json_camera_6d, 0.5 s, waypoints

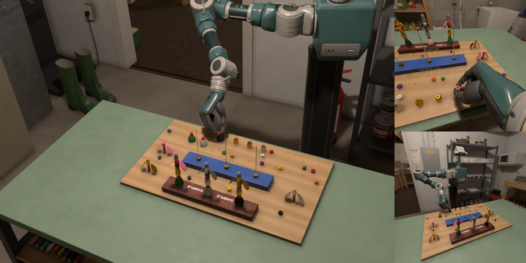R 76 0 1609, 34 93 15, -85 37 -38, 1, tips 15 34 124, 17 56 125, 6 43 73, -10 40 65, -21 39 58. Base. Camera 1054, -6 -78 -62
{"arm": {"position": [0.076, 0.000, 1.609], "rotation": [0.412, -0.007, -0.911, -0.845, 0.371, -0.385], "gripper": 0.001, "thumb": [0.015, 0.034, 0.124], "index": [0.017, 0.056, 0.125], "middle": [0.006, 0.043, 0.073], "ring": [-0.010, 0.040, 0.065], "little": [-0.021, 0.039, 0.058]}, "base": [0.000, 0.000, 0.000]}

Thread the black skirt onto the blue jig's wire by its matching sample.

{"arm": {"position": [0.099, -0.008, 1.535], "rotation": [0.412, -0.008, -0.911, -0.845, 0.371, -0.385], "gripper": 0.000, "thumb": [0.016, 0.047, 0.120], "index": [0.018, 0.044, 0.120], "middle": [0.006, 0.044, 0.067], "ring": [-0.010, 0.040, 0.059], "little": [-0.020, 0.040, 0.055]}, "base": [0.000, 0.000, 0.000]}
